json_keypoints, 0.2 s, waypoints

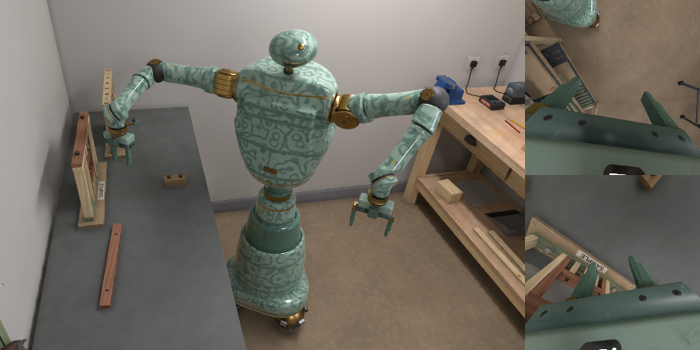R 341 -556 1008, 2 0 -100, 4 100 0, 56. L 310 422 1007, 0 0 -100, 1 100 0, 110. Base. Camera 1488 399 2021, -76 -25 -60, -35 93 7
{"right": {"points": [338.1, -555.7, 1127.6, 339.4, -593.6, 1007.5, 342.7, -517.5, 1007.7]}, "left": {"points": [309.9, 421.9, 1127.4, 310.3, 487.1, 1007.6, 309.6, 357.2, 1007.3]}, "base": [0.0, 0.0, 0.000]}

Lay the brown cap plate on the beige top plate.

{"right": {"points": [361.8, -535.9, 1077.3, 365.8, -574.1, 957.4, 357.1, -498.3, 957.2]}, "left": {"points": [310.0, 422.1, 1127.3, 310.5, 487.3, 1007.4, 309.7, 357.3, 1007.2]}}
